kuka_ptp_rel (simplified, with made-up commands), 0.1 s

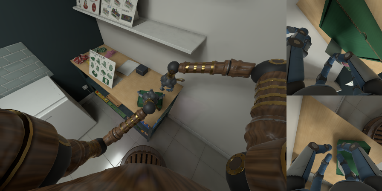R joints 39 90 -111 106 72 -67 -59, 698 -155 169, 20 -1 -98, -65 75 -14, 30, tips 0 -25 179, 25 0 179, 0 25 179, -25 0 179. L joints 61 13 -109 123 -27 -79 45, 622 -22 160, 82 -5 -57, -57 3 -82, 0, tips 0 5 176, 115 0 177, 0 -8 178, -115 0 177. Torso joints 509. Base. Head 5 55. Camera 109 4 862, 57 5 -82, 9 -100 0

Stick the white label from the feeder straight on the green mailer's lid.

R: GRIP(29.9)
L: PTP_REL {A1 0.54, A2 0.71, A3 -1.30, A4 -0.33, A5 0.16, A6 -0.05, A7 1.21}
L: SET_middle({middle_x 0.0, middle_y 1.1, middle_z -1.1})
